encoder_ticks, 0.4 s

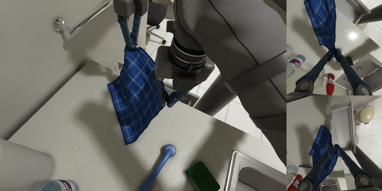R joints 108 16 -90 82 -115 120 -115, 541 -24 1128, 0 0 -100, -63 -77 0, 2. L joints 102 47 -78 109 -127 135 -86, 471 217 1131, 3 0 -100, -98 18 -3, 2. Camera 578 392 1471, -12 -50 -86, -99 14 5
3272,2235,1029,2982,738,3417,740,2,3207,2587,1161,3292,606,3579,1068,2

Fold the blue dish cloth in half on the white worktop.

3361,2284,997,2967,784,3468,496,4,3225,2425,1311,3399,677,3703,1676,5
